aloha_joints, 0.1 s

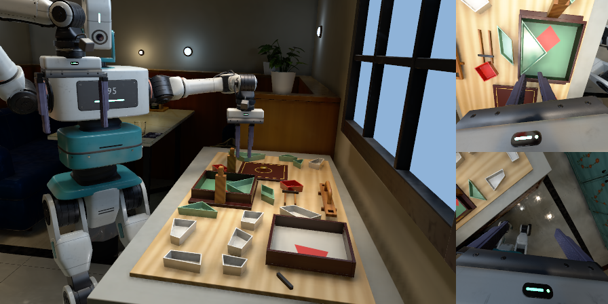R joints 156 29 -136 101 -38 83 -136, 401 -183 323, 0 0 -100, 0 -100 0, 128. L joints 119 83 -111 115 -84 95 -4, 371 408 148, 1 -1 -100, -57 -82 0, 32. Torso joints 352. Base. Camera 1326 -443 519, -75 61 -27, 62 78 4
[2.071, 1.449, -1.939, 2.000, -1.466, 1.650, -0.067, 0.25, 2.721, 0.515, -2.371, 1.755, -0.657, 1.444, -2.377, 1.00, 0.352, 0.000, 0.000, 0.000]

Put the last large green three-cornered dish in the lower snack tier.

[2.137, 1.571, -1.869, 2.011, -1.448, 1.815, 0.011, 0.25, 2.721, 0.514, -2.371, 1.755, -0.657, 1.444, -2.376, 1.00, 0.352, 0.000, 0.000, 0.000]
